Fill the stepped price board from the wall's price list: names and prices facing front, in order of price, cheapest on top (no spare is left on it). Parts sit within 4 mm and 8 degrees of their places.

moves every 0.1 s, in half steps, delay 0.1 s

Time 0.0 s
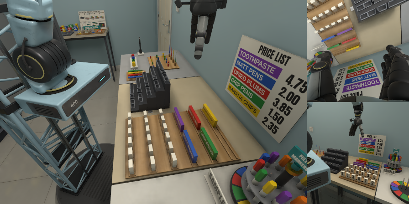C537 R543546399500600500527500596152t500408676i530590678m500590678r470590678e437432382

hold
B495500500
B483500500
B467500500
B455500500
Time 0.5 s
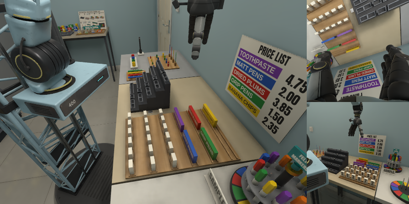C537 R539546400500600500527500596152t500408676i530590678m500590678r470590678e434432383

B448500500
B446500500
B451500500
B462500500
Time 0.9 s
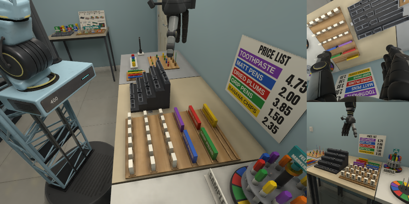C537 R517546406500600500527500596152t500408676i530590678m500590678r470590678e413432388

B477500500
hold
hold
hold
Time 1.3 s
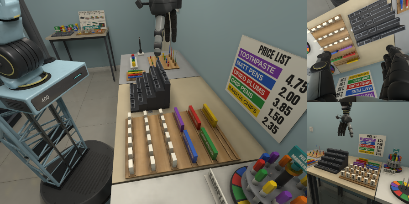C537 R509545408500600500527500596152t500408676i530590678m500590678r470590678e402432391

hold
hold
hold
hold
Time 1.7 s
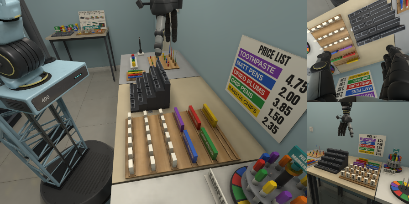C537 R509546408500600500527500596152t500408676i530590678m500590678r470590678e403432391

Ri500504498r500504498
Ri500515493r500515493
Ri500524487r500524487
Ri500528483r500528483
Ri500522484r500522484
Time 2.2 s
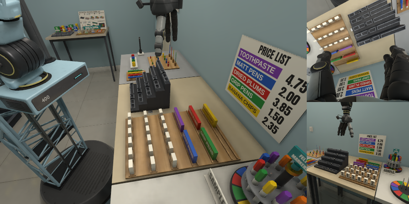C537 R509546408500600500527500596152t500408676i530603672m500590678r470603672e403432391

Ri500512490r500512490
hold
Ri500505496r500505496
Ri500505496r500505496
R495504494
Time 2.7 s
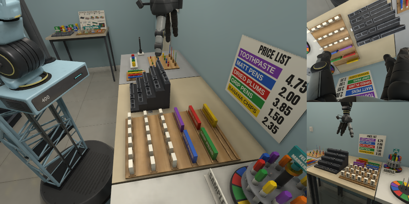C537 R509546408500600500527500596152t500407676i530621661m500590678r470621661e403432391

R487512485i500501499r500501499
R475526468501498498500
R463540453500494497500
R453548440499490494500
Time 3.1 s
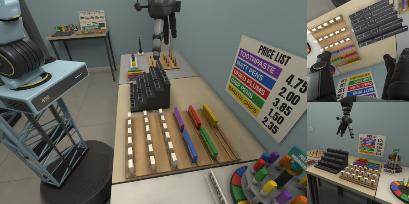C537 R506549405500600500526500597152t500407676i530623658m500590678r470623658e401431391

R448554437501486493500i500502498r500502498
R446554433499484492500
R444556431498484493500
R446556433498486493500
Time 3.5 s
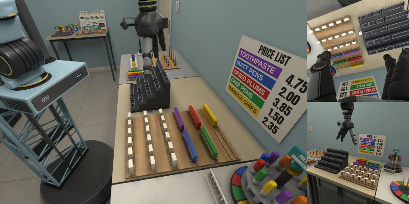C537 R496560391505600500517499599152t500407676i530623659m500590678r470623659e393429389

R446556433499486492500
R446556433501486493500
R443556433501486493500
R446556433498484493500
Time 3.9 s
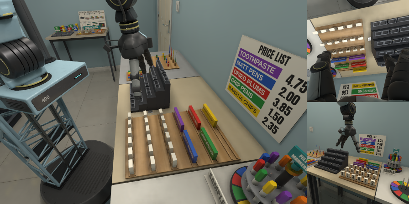C537 R484572376511599501505498600152t500407676i530623659m500590678r470623659e389428386

R446556433498484493500
R446556433499486492500
R446556433499486492500
R451550439498486493500
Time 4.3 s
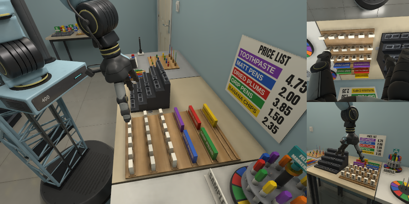C537 R472585362517599502494499600152t500407676i530623659m500590678r470623659e388429381

R457544448499488494500
R468532463
R481518475498498499500
R490508490
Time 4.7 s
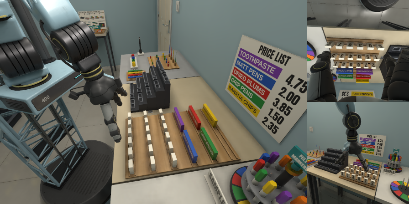C537 R463594350521598504485499599152t500407676i530623659m500590678r470623659e389430373

hold
hold
hold
hold
R502488501t500503500i500502498m500498500r500502498
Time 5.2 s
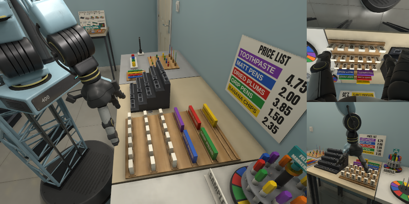C537 R462595349521598503485500599152t500407676i530623659m500590678r470623659e389430372

R506472502t500506500m500494500
R527462508t500509500m500491500
R552462518t500510500m500490500
R579474526t500506502i500502498m500490503r500502498
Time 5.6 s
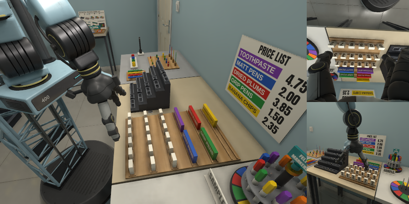C537 R464590350521598503485500599147t500413676i530622659m500584679r470622659e387429375

R595486531t500498499i500503497m500501499r500503497
R604496533t500499499m500500499
R604500533t500501499m500500498
R603504534t500504499
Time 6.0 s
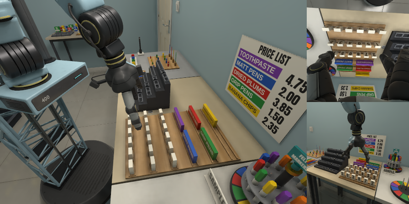C537 R483586356520598503485500599139t500417676i530621660m500579679r470621660e396431375

R603506534t500512502i500501499m500482503r500501499
R603508534t500501500i500503497m500501500r500503497
R603508534t500499500i500505496m500503500r500505496
R603508534m500508498
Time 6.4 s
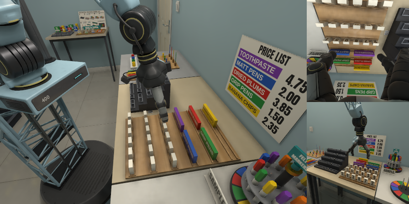C537 R506588363520598503485500599122t500424677i530620661m500569680r470620661e412437374

R604508533i500504496r500504496e570536514
R603508534i500501499r500501499
R603510534m500501500
R601516533
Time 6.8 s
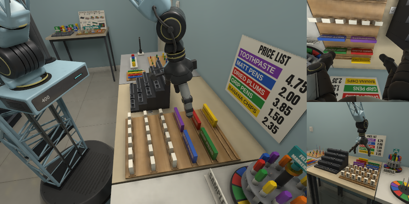C537 R529590371520598503485500599133t500420676i530625657m500577678r470625657e428446376

R599524532
R595536531
R587548528
R568560523
